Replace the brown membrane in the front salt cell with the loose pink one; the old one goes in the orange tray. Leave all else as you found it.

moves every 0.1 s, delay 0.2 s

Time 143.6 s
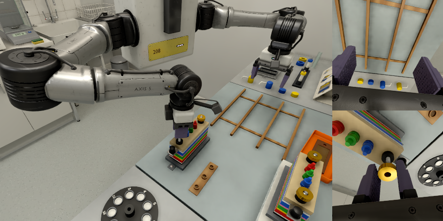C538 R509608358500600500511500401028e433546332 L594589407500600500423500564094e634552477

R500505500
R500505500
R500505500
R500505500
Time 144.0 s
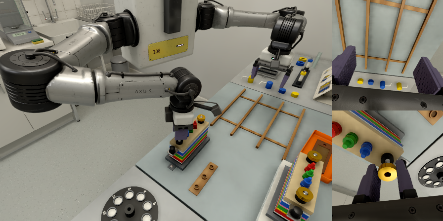C538 R509610357500600500511500401028e433547332 L594589407500600500423500564094e634552477

R500505500
R500505500
R500505500
R500504500
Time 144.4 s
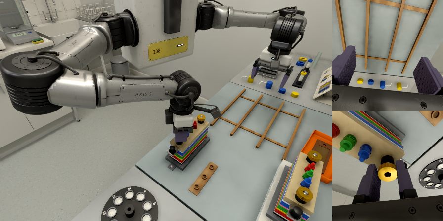C538 R509612357500600500511500401028e434549332 L594589407500600500423500564094e634552477

hold
hold
R500501500500525500500e501499500
R500501500500550500500
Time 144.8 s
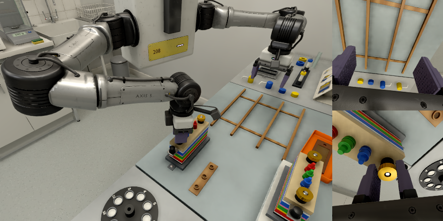C538 R509613357500600500511500401028e434549332 L594589407500600500423500564094e634552477

R500501500499561499500
R500501500499562500500
R500501500500562500500e498504500
R500501500500562500500
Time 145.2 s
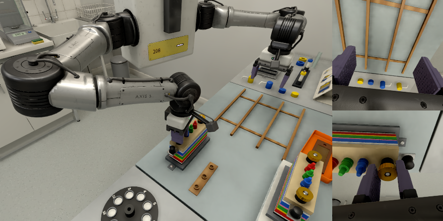C538 R509613357500600500437500422028e433551332 L594589407500600500423500564094e634552477

R500501500499562500500
R500501501499562500500e501502500
R500501501500562500500
R500501501500562500500
